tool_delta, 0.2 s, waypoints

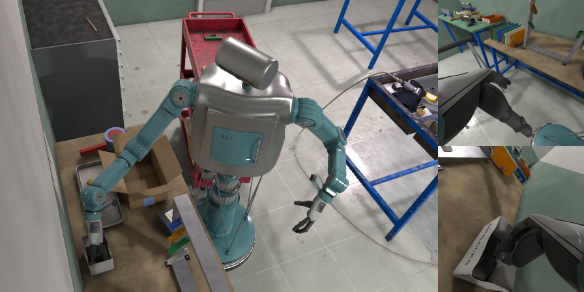R -324 1436 735, -16 98 -8, 25 -4 -97, 31, tips 15 23 124, 21 69 125, 4 69 125. L 469 1357 883, -54 81 23, 9 -21 97, 96, tips 15 12 123, 21 -106 124, 4 -106 125. Base. Camera 1526, 8 73 67, 99 -11 0

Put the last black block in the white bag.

R502499527500500500485t502515496i500492498m500495499 L500500500t500500500i500500500m500500500 B500500500
